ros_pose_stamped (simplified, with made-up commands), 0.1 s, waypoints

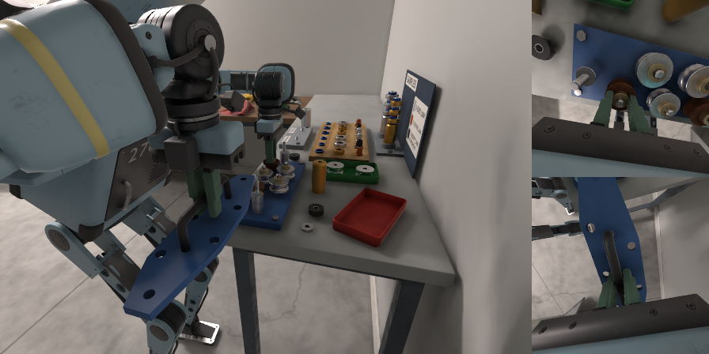R 391 -253 170, 0 2 -100, 100 -1 0, 12. L 364 180 70, 0 0 -100, -1 -100 0, 25. Base. Camera 569 -535 374, -27 85 -45, 96 28 -4
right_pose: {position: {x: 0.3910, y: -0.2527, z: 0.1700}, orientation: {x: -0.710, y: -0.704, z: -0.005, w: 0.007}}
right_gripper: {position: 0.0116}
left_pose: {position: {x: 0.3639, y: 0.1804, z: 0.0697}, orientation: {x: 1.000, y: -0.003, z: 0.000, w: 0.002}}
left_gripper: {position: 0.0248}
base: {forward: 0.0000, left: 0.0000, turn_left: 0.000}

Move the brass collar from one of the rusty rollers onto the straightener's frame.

right_pose: {position: {x: 0.3903, y: -0.2528, z: 0.1742}, orientation: {x: -0.710, y: -0.704, z: -0.003, w: 0.007}}
right_gripper: {position: 0.0000}
left_pose: {position: {x: 0.3627, y: 0.1810, z: 0.0694}, orientation: {x: 1.000, y: -0.003, z: 0.000, w: -0.001}}
left_gripper: {position: 0.0152}
base: {forward: 0.0000, left: -0.0004, turn_left: 0.000}
